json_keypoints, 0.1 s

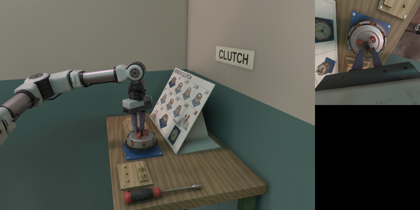R 765 75 92, -1 0 -100, -99 -15 1, 24. Base. Camera 346 -682 464, 53 79 -31, 82 -57 -2
{"arm": {"points": [765.4, 74.9, 211.9, 786.3, 78.3, 91.7, 743.0, 71.7, 92.0]}, "base": [0.0, 0.0, 0.000]}

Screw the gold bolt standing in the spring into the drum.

{"arm": {"points": [756.0, 85.9, 211.9, 776.5, 89.2, 91.9, 735.9, 83.0, 91.9]}, "base": [0.2, 0.1, 0.000]}
